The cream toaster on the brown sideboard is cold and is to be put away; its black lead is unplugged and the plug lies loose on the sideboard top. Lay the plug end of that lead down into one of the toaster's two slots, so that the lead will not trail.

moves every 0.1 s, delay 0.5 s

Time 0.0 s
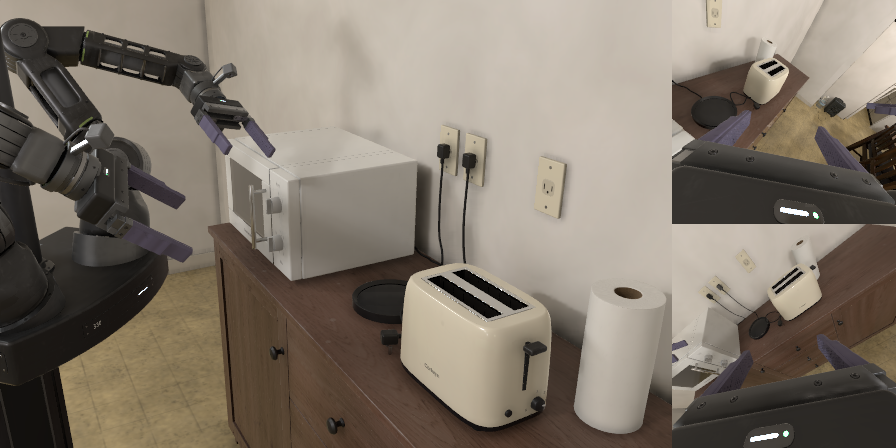C521 R442584473569560541525533409110e319521474 L453583579556549434436475427110e337532596

hold
Le496506507
Le491516519
Le488522526
Le489525527
Le491526527
Le494527526
Le496527525
Le498528525
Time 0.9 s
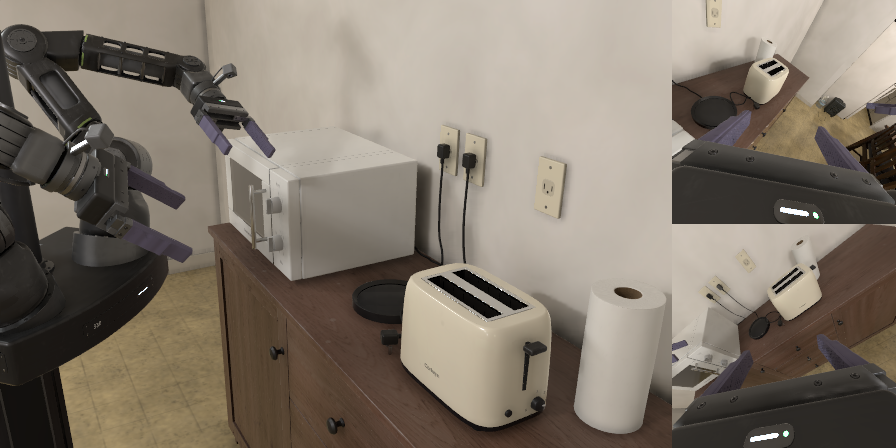C521 R442584473569560541525533409110e319521474 L453583579556549434436475427110e335535600

L505502500501499501460e503520522
L515507501502498502460
R501500499 L526513501502496502460
L537520499503495503460
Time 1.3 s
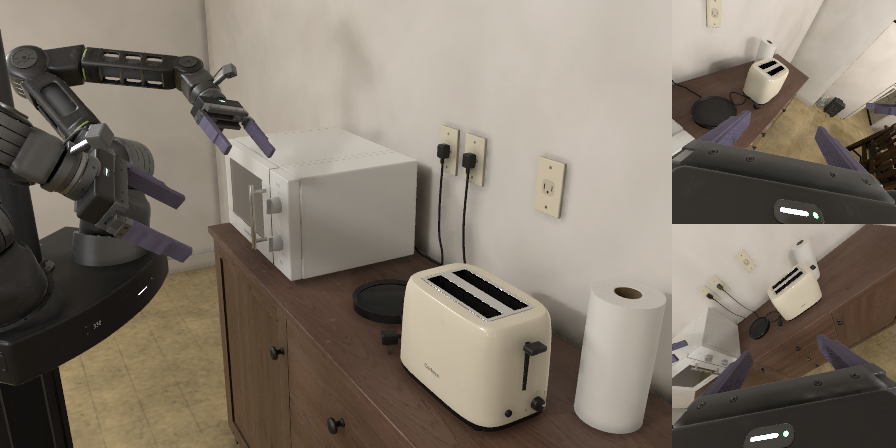C521 R442584473569560541525533409110e319521474 L453584579556549433436475427110e331547612

L543524496504494504464e543468512
L544526492504493504500e548469508
L543527487504493503500e551469503
L540527482505493503500e553470497
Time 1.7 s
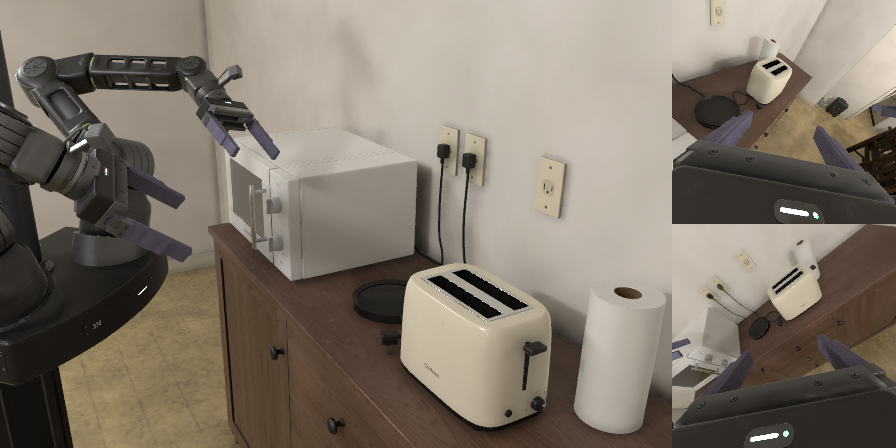C521 R442584473569560541525533409110e319521474 L458586579557551436438475425100e333553621

L537528478505493503500
L532530474504492503500
L528531471504492503500
L522533468504492504500
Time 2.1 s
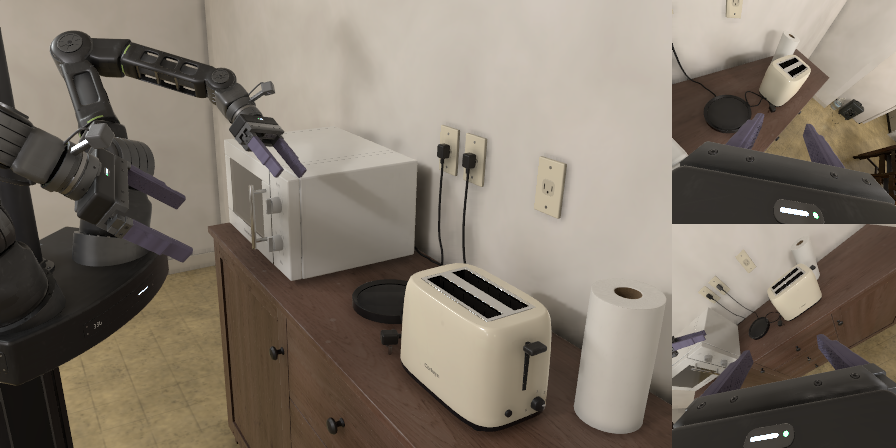C521 R442584473569560541525533409110e319521474 L476596577559558443446475419064e352540626

L516530470504492504500
L509523478504494502500
L504518484503495501500
L502515487502495502500
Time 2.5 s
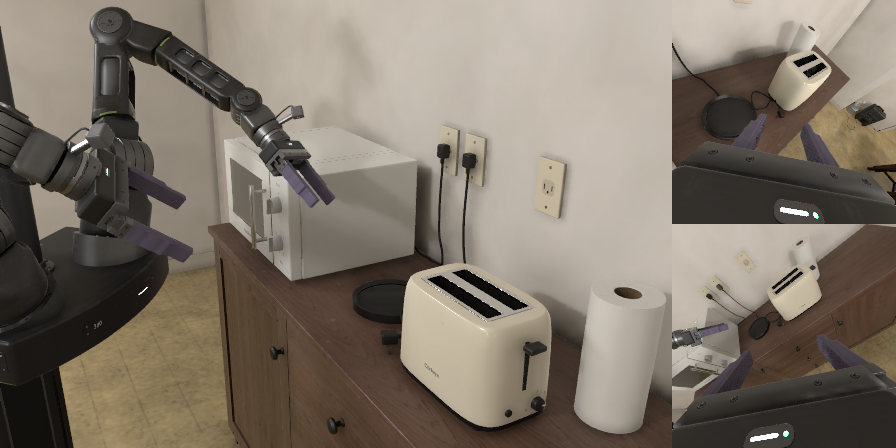C521 R442584473569560541525533409110e319521474 L492609566561564453456478413060e376528623

L503512488503495501500
L506518481504493502500e522488443
L509530472506489505500e532490418
L513538468507486507500
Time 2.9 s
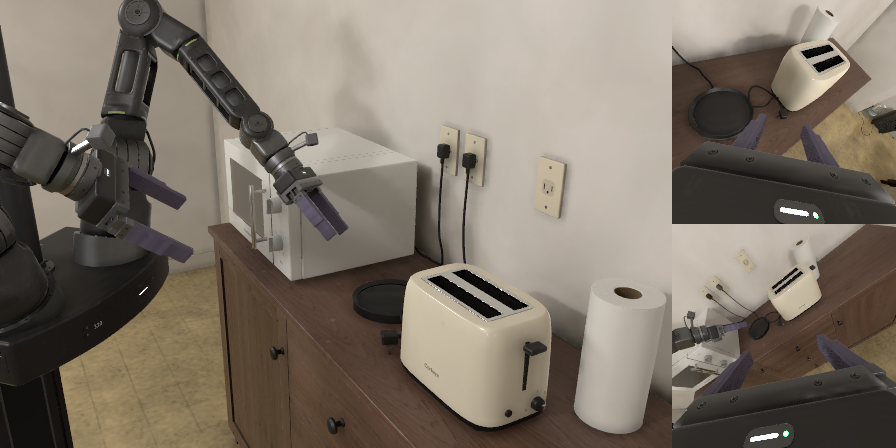C521 R442584473569560541525533409110e319521474 L498621555562570463466481408060e397520611

L521534473508485506500
L524526479507486504500
L523522484507486503500
L520519488506488503500
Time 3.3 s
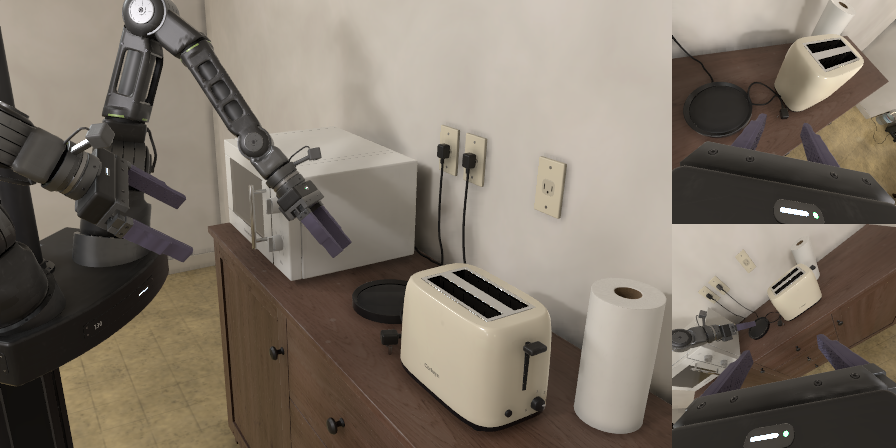C521 R442584473569560541525533409110e319522474 L501628548563573473476485404060e405517595

L516518490504492502500e495540439
L511516495503495501500e498533460
L506510498e502518482
L503505501e503506496
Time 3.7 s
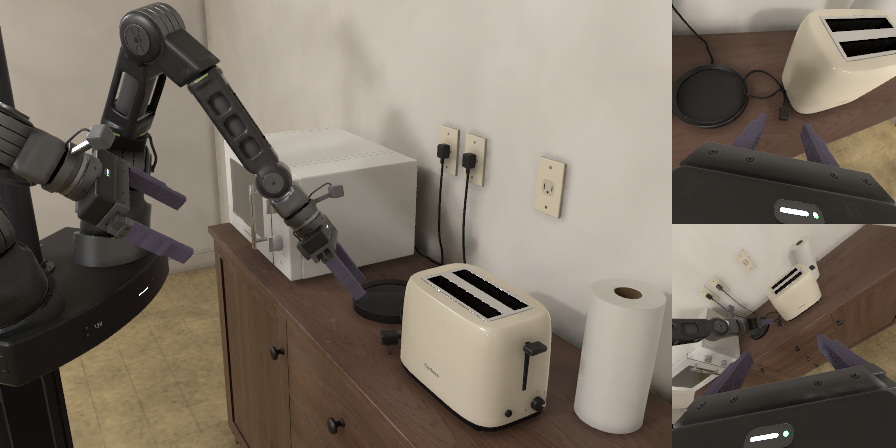C521 R442584472569560541525533409110e319521474 L510643537559581496499495400060e416522553

hold
hold
hold
hold
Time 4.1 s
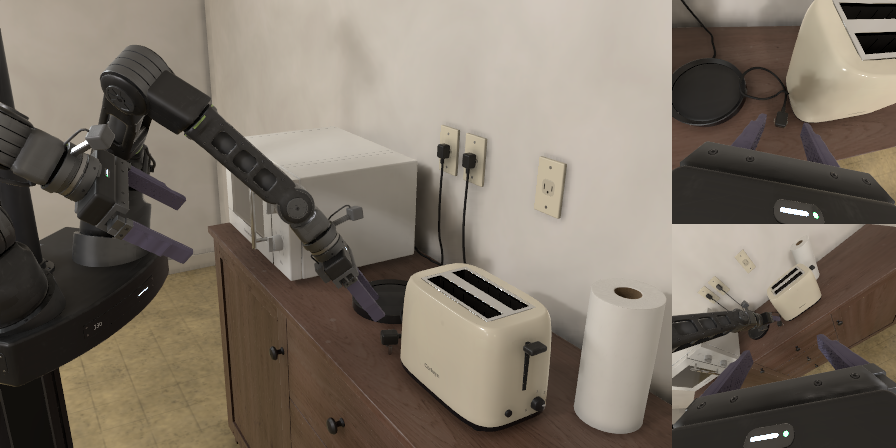C521 R442584472569560541525533409110e319521474 L517651533556582507510502401060e415538526

hold
hold
L499499502
hold
hold
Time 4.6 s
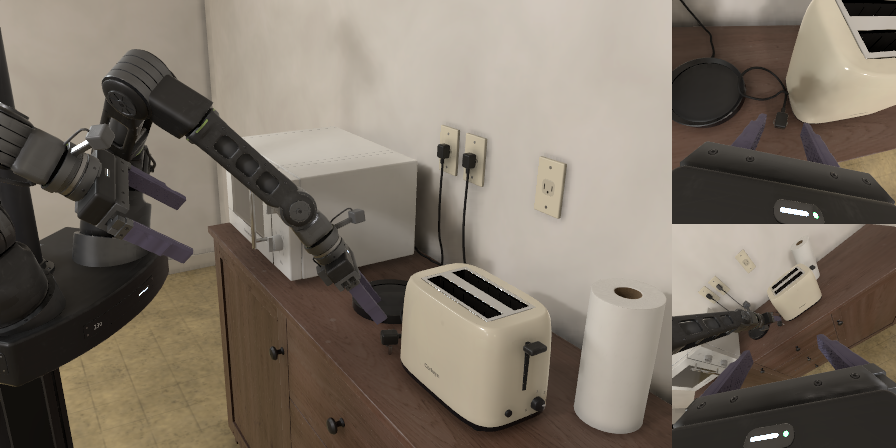C521 R442584472569560541525533409110e319521474 L518652533557582507510502401060e415540524

hold
L502505502500500500477
L505511504e510508498
L508515505501500500500
L509517504
L509518503e516513500
L509517502500499499500
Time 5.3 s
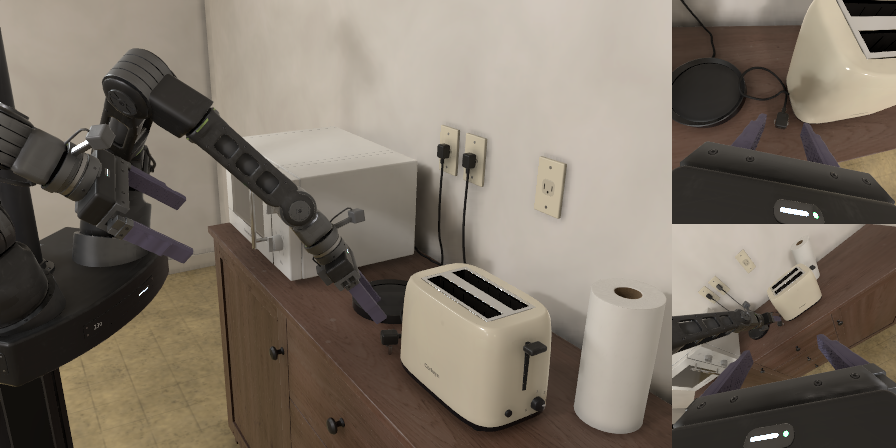C521 R442584472569560541525533409110e319521474 L517652533557582507510502401060e415540525

L507514500
L506509500
L503505501
L500501501
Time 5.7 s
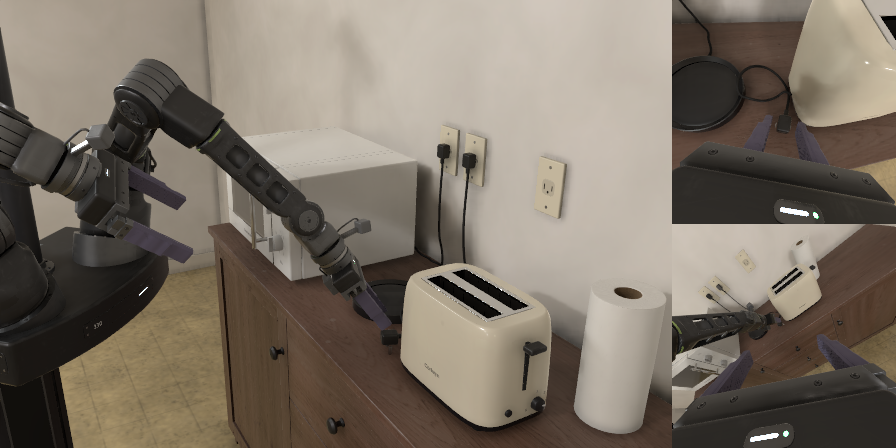C521 R442584472569560541525533409110e319521474 L521658535556582508510503401037e421544524

hold
L499499501500500500463
L499499501
hold
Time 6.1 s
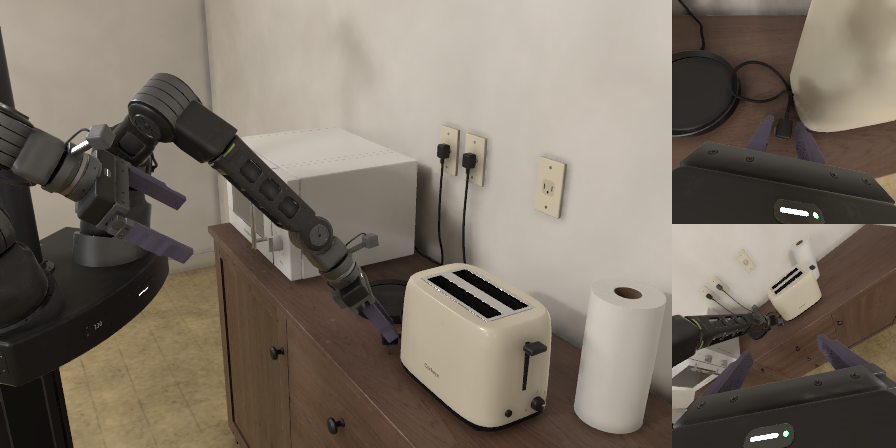C521 R442584472569560541525533409110e319521474 L524665535557582509511503401037e426550523

hold
hold
hold
hold
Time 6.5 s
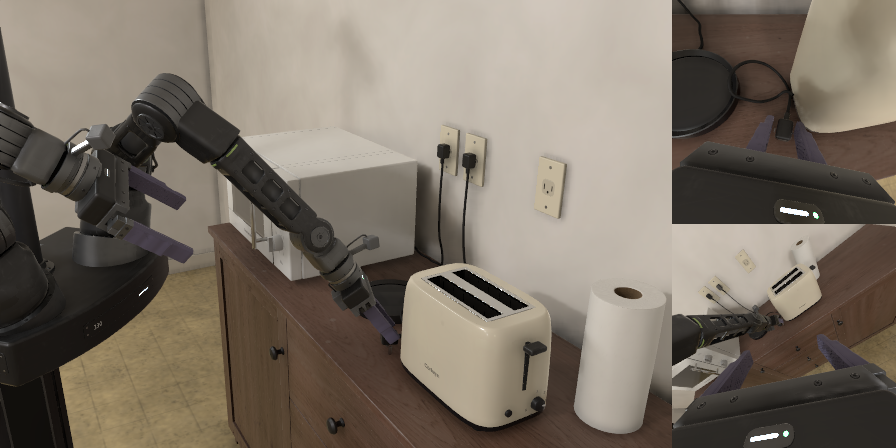C521 R442584472569560541525533409110e319521474 L525665535557582509511503401037e426550524

hold
hold
hold
L495491504499502499500
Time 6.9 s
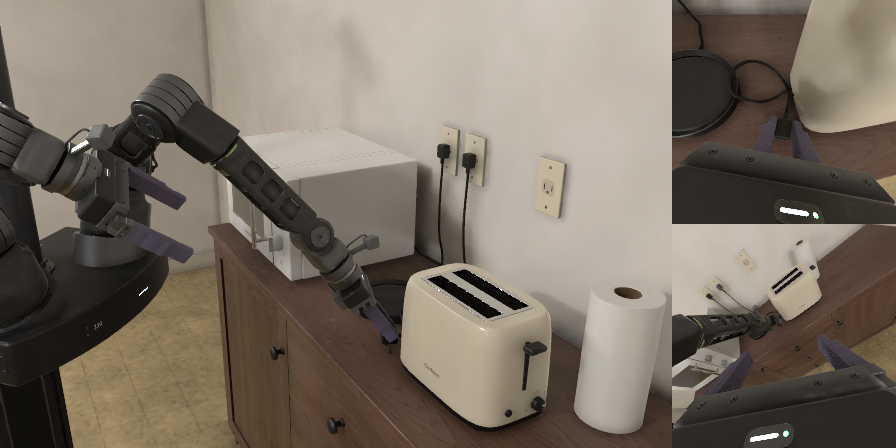C521 R442584472568560541525533409110e319521474 L525665535557582509511503401025e426550523

L490482508499505499500
L487477510498508499500
L487475509497510497500
L488473507497512495500
L487474505496514494500
L487474503496516494500
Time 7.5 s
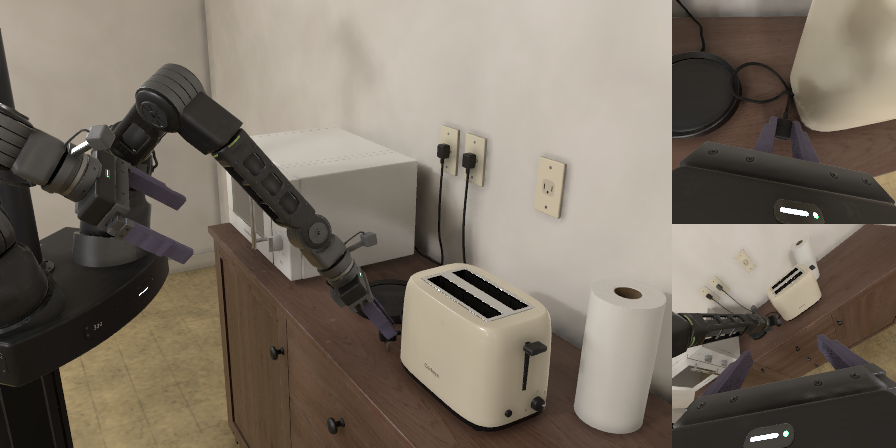C521 R442584472568560541525533409110e319521474 L523663536558581507509502400025e427546527

L487474503496517494500
L487475499496517493500
L489475492495517493500
L493474483495517494500
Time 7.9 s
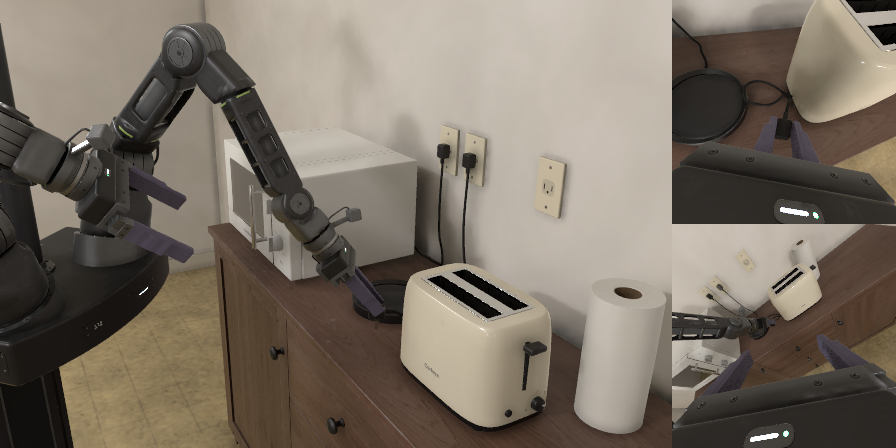C521 R442584473568560541525533409110e319521474 L518652539562578494492499400025e432530559

L497473474496517494500e495502526
L500474468496517493500e500506524
L501473465495517493500e504510524
L500473464495517493500e507514526
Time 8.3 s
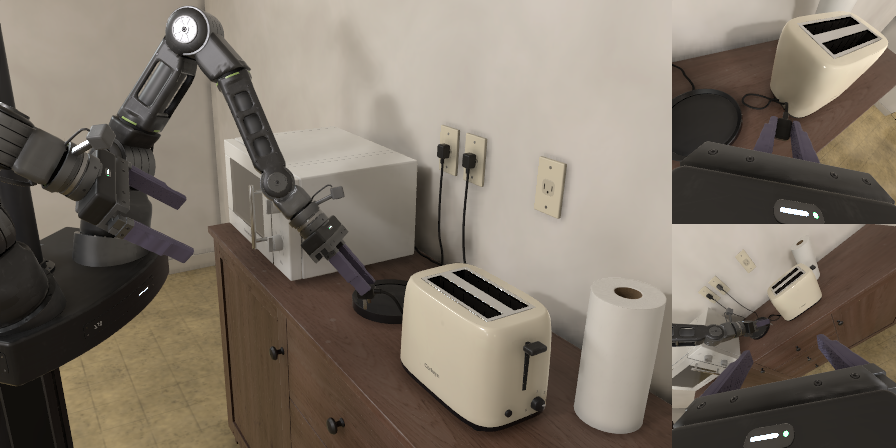C521 R442584473568560541525533409110e319521474 L512642540565571474467495406025e428525584

L501472464495518493500e511519528
L509473464495518493500e518529531
L522472466494517493500e527540532
L533472471494516493500e533550529
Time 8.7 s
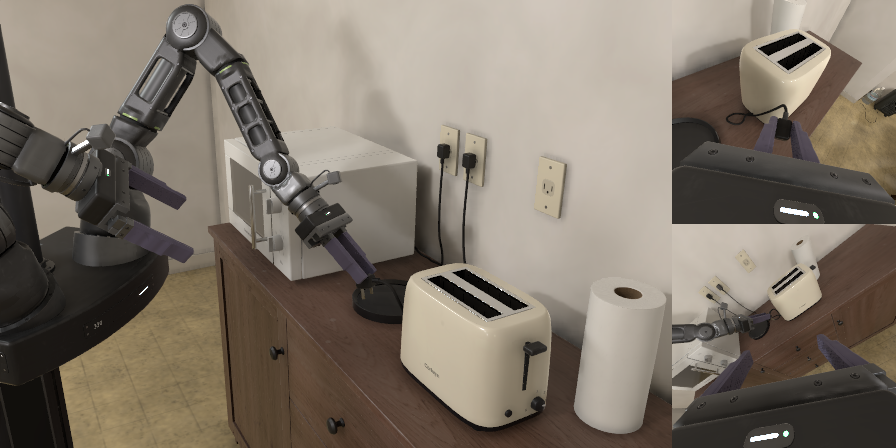C521 R442584473568560541525533409110e319521474 L512631528562564454445494417025e425525596

L540475478495514492500e535557523
L546480487494513493500
L549490505495508494500
L540500515496504496500
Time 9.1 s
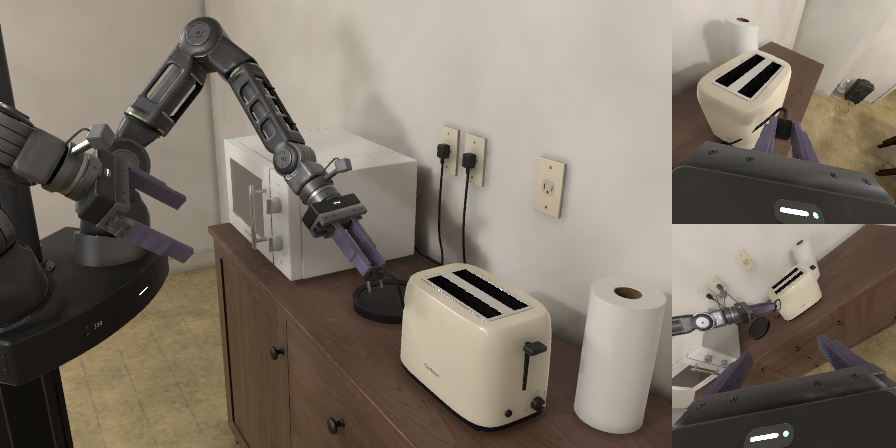C521 R442584473569560541525533409110e319521474 L516620514553557437425496434025e429532606

L530502515498502497500
L519505509
L510508502
L505510498
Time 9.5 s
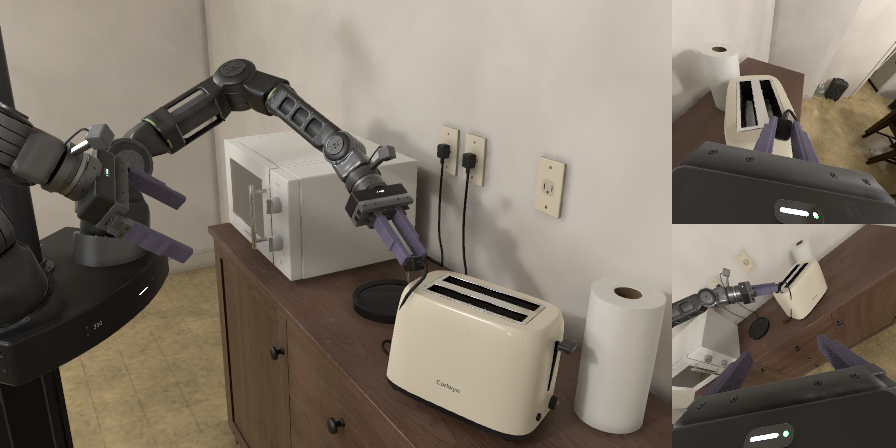C521 R442584472569560541525533409110e319521474 L533612508542550424413498450025e444555615

hold
hold
hold
hold
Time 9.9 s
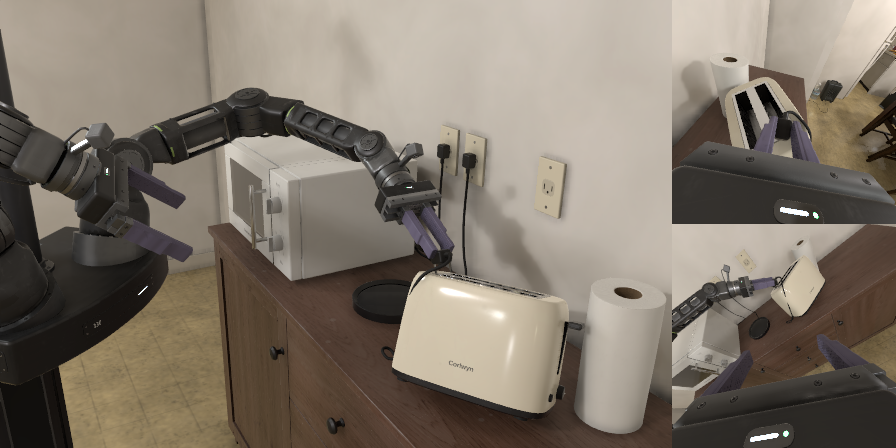C521 R442584473569560541525533409110e319521474 L544612514539546421411499455025e449570617

hold
L500509493
L496509487
L493509483
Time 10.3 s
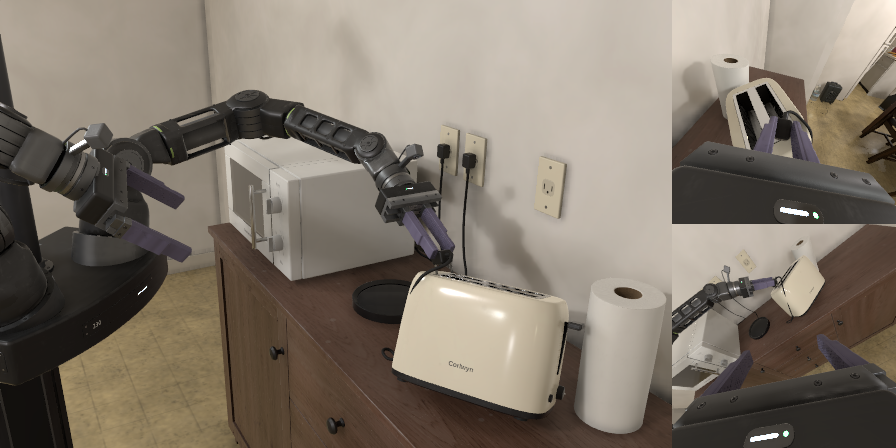C521 R442584473569560541525533409110e319521474 L544613514540545420411499455025e449572617

L492509483
L492508484501498500500
L491507484
L491507484
L491506484
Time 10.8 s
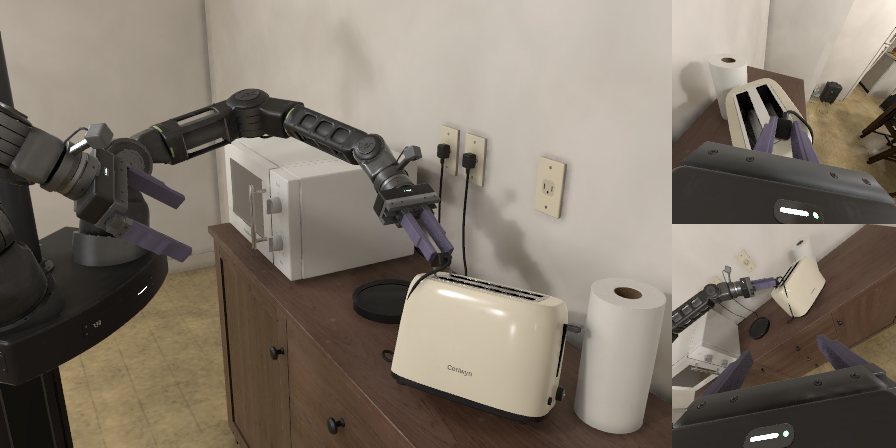C521 R442584473569560541525533409110e319521474 L543613512540545420411500455025e450570617

L491506485
L490506485
L491505486
L492504489
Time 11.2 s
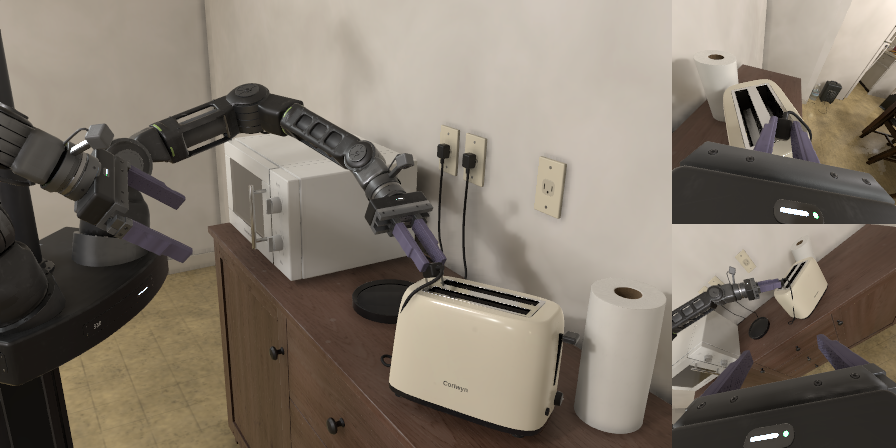C521 R442584473569560541525533409110e319521474 L538615504540546421411500455025e450567614

L487502496501498500500
L480501504504497502500
L472500510506496503500
L466500513507496504500
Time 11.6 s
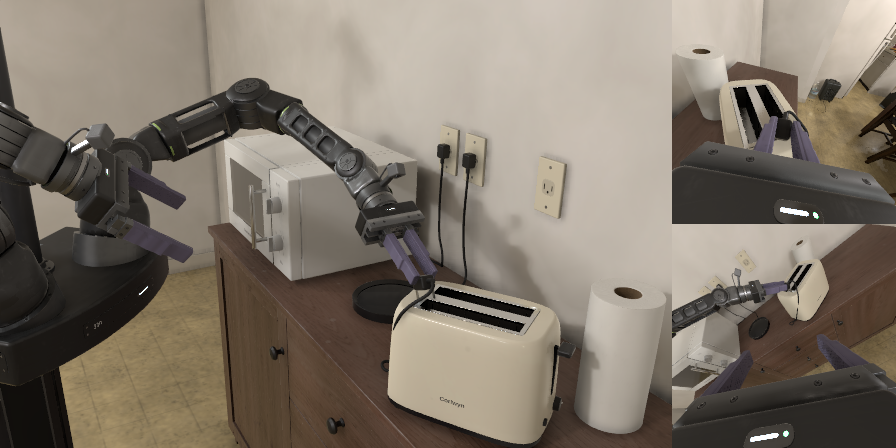C521 R442584473569560541525533409110e319521474 L534618498540547421411500455025e451564611

L464503516507496505500
L465508517508495505500
L469517517509495505500
L473524518509495505500
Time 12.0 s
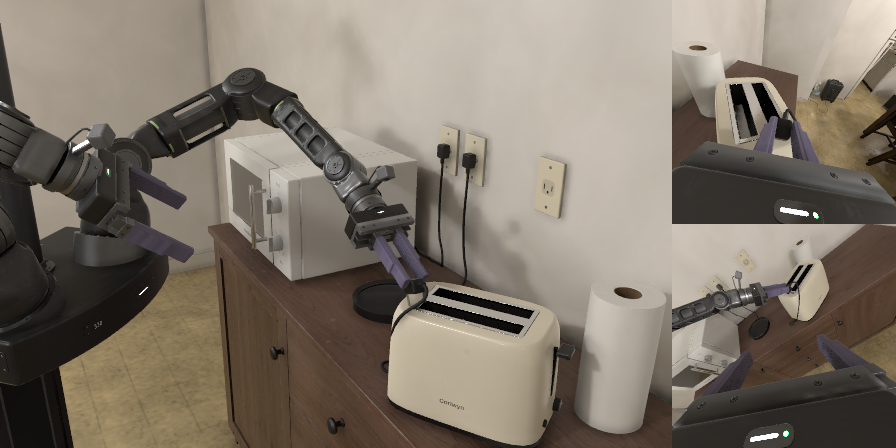C521 R442584473568560541525533409110e319521474 L529618497542548423412500452025e448557610

L476526518508495505500
L478525517508494505500
L482521515507495504500
L487515511506497503500
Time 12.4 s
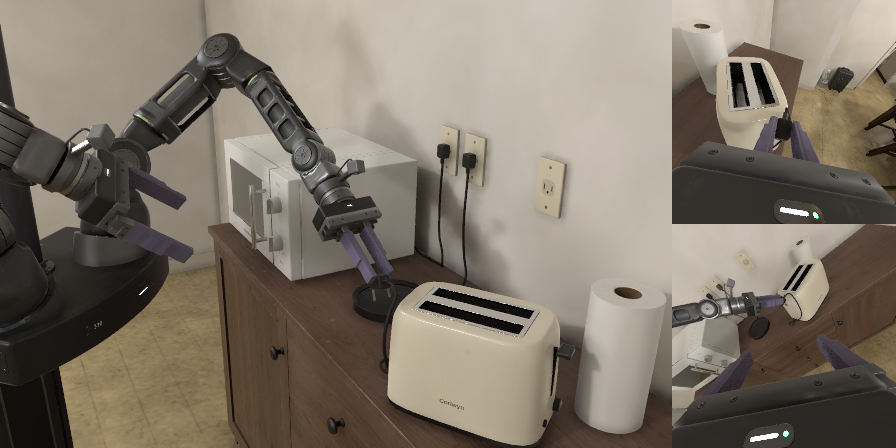C521 R442584473568560541525533409110e319521474 L514620504544559432416499445025e437538606

L493508507
hold
hold
L500499500500499500500
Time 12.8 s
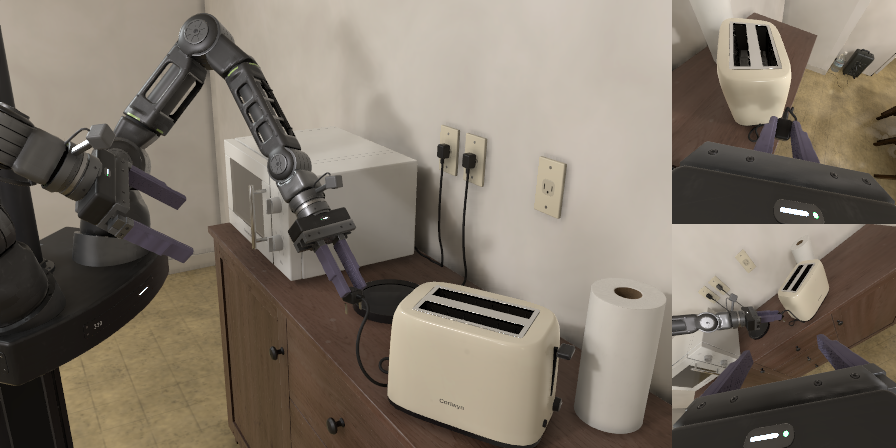C521 R442584473568560541525533409110e319521474 L504631511544570443421500439025e430529597

hold
hold
L499500500501500500500
hold
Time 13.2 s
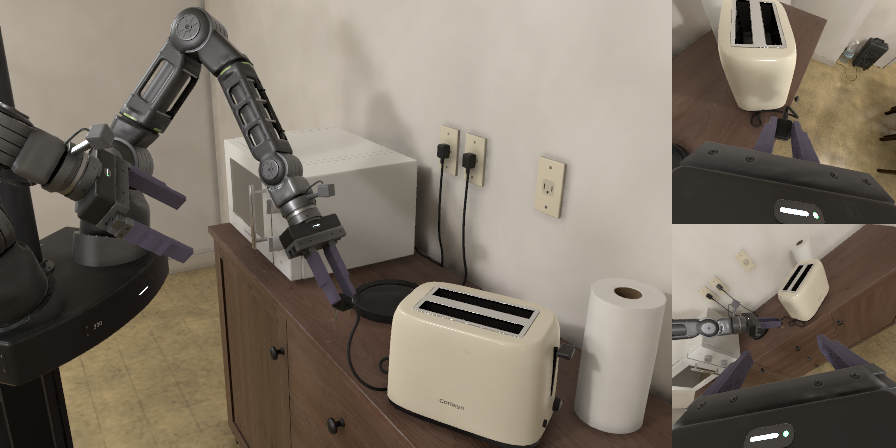C521 R442584473569560541525533409110e319521474 L500635514543574448423501437025e428526593

L496500506501501500500
L490501514502503501500
L484503524503505503500
L479505532504507504500
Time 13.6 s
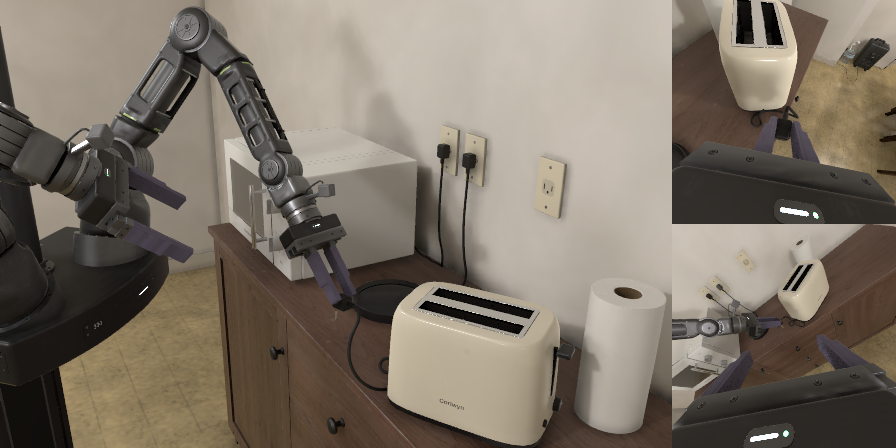C521 R442584473569560541525533409110e319521474 L501635514543574448423501436025e428526593

L476508536505508504500
L477512537506509504500
L480519535506509504500
L485526533506508504500
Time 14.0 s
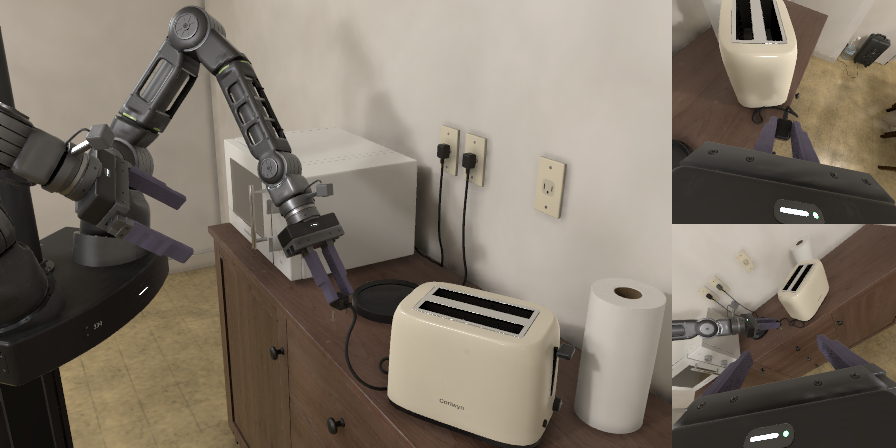C521 R442584473568560541525533409110e319521474 L498636517542575449422501438025e427526595

L488531531506507504500
L490533529507506503500
L492530524506505502500
L494523519505505502500
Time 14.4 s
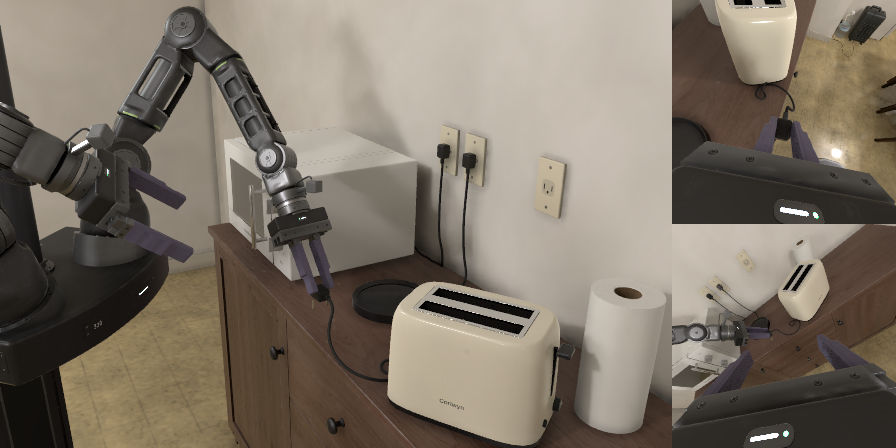C521 R442584473568560541525533409110e319521474 L489640532531581451415501447025e421527607

L497514513
L498505505
L499500501501500500500
hold
